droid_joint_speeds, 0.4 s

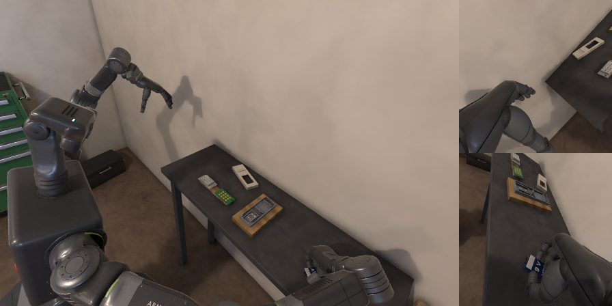R joints 108 61 -86 44 121 -89 -74, 565 -512 888, 0 0 -100, 51 86 0, 12, tips 18 28 106, 18 65 108, 6 45 63, -10 42 56, -22 42 51. L joints 130 59 -68 101 93 -101 34, 473 283 1122, 0 0 -100, -99 17 0, 96, tips 15 12 123, 21 -106 124, 4 -106 125, -13 -107 122, -28 -104 102. Torso joints 155. Base. Camera 142 -584 1540, 54 61 -58, 78 -63 6

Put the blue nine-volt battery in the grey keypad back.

[0.34, 0.35, -0.22, 0.93, -0.36, 0.58, 1.41, 1.00, 0.000, 0.000, 0.000, 0.000, 0.000, 0.000, 0.000, 0.000, 0.000, 0.000, 0.000, 0.000, 0.000, 0.000, 0.000, 0.00, 0.00, 0.00, 0.00, 0.00, 0.00, 0.00, 0.00, 0.000, 0.000, 0.000, 0.000, 0.000, 0.000, 0.000, 0.000, 0.000, 0.000, 0.000, 0.000, 0.000, 0.000, 0.000, 0.000, 0.000, 0.000, 0.000]
